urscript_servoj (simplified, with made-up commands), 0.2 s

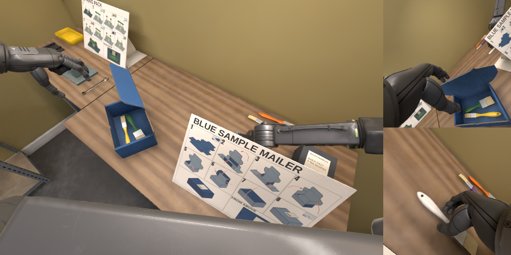R joints 82 47 -125 113 36 -58 114, 440 -191 16, -18 14 -97, 92 -33 -22, 29, tips 13 18 105, 20 60 105, 5 60 105, -9 34 56, -17 33 50. L joints 123 102 -102 126 108 -65 -14, 393 335 354, 13 -11 -98, -76 63 -18, 60, tips 12 -3 105, 20 -75 106, 5 -76 106, -8 -34 55, -18 -33 50. Torso joints 851. Base. Head 6 57. Camera 122 8 627, 54 5 -84, 10 -99 0
right: servoj([1.4307, 0.8156, -2.1813, 1.9738, 0.6314, -1.0142, 1.9814])
right: rq_move(162)
right: set_thumb([0.013, 0.018, 0.105])
right: set_index([0.020, 0.060, 0.105])
right: set_middle([0.005, 0.060, 0.105])
right: set_ring([-0.009, 0.034, 0.056])
right: set_little([-0.017, 0.033, 0.050])
left: servoj([2.1519, 1.7773, -1.7817, 2.1933, 1.8872, -1.1262, -0.2499])
left: rq_move(64)
left: set_thumb([0.012, -0.003, 0.105])
left: set_index([0.020, -0.075, 0.106])
left: set_middle([0.005, -0.076, 0.106])
left: set_ring([-0.008, -0.034, 0.055])
left: set_little([-0.018, -0.033, 0.050])
set_torso([0.851])
set_base([0.000, 0.000, 0.0000])
set_head([0.1006, 1.0009])

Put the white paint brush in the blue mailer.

right: servoj([1.4244, 0.8121, -2.1821, 1.9683, 0.6267, -1.0101, 1.9850])
right: rq_move(160)
right: set_index([0.020, 0.062, 0.106])
right: set_middle([0.005, 0.061, 0.105])
right: set_little([-0.017, 0.033, 0.049])
left: servoj([2.1508, 1.7753, -1.7833, 2.1914, 1.8869, -1.1246, -0.2502])
left: rq_move(65)
left: set_index([0.020, -0.076, 0.106])
left: set_little([-0.018, -0.033, 0.049])
set_base([0.000, 0.000, 0.0001])
